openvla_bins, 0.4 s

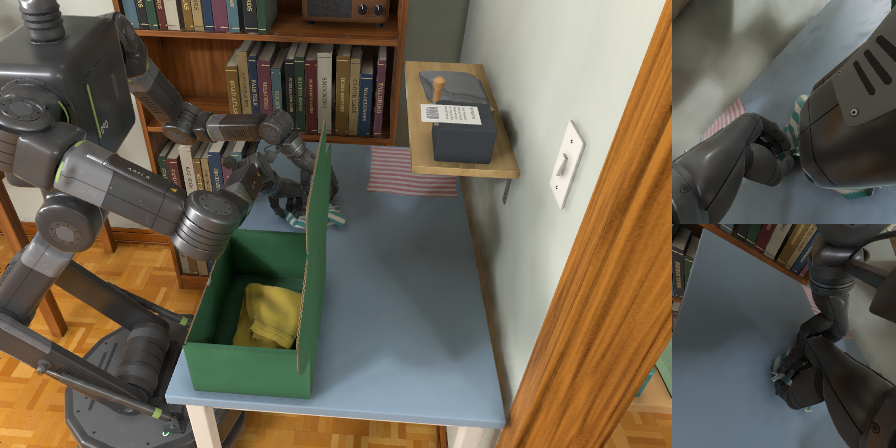R -132 -28 1397, 1 76 65, 63 -51 59, 8, tips 16 39 122, 21 60 124, 4 63 124, -12 61 122, -28 63 109. L -47 -69 1447, 4 79 61, -96 -14 24, 11, tips 16 -38 122, 21 -64 124, 4 -65 124, -12 -64 122, -28 -65 109. Base. Camera 1623, 1 -78 -62

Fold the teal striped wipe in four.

129 128 129 128 128 128 2 128 129 128 128 126 127 128 126 128 128 126 128 128 126 128 129 129 127 128 128 128 11 128 127 127 127 131 128 128 131 128 128 131 128 129 131 128 128 128 128
